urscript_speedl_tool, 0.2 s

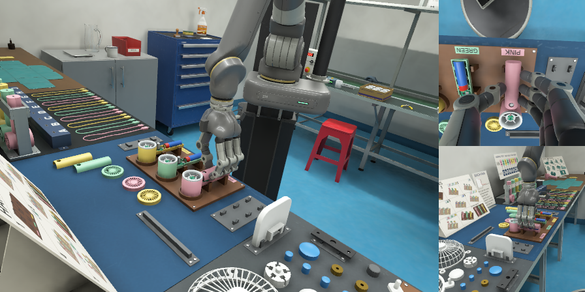R 40 432 792, 2 100 -1, 69 -2 -72, 24, tips 0 -23 175, 30 24 178, 0 24 178, -30 24 178. Base. Camera 502, 5 42 91, 99 -12 0

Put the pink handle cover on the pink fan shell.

speedl(in_tool([-0.001, 0.000, 0.021, 0.00, 0.00, 0.00]), a=5)
rq_move(241)
set_thumb([0.000, 0.000, 0.000])
set_index([0.000, 0.000, 0.000])
set_middle([0.000, 0.000, 0.000])
set_ring([0.000, 0.000, 0.000])
set_base([0.000, 0.000, 0.00])
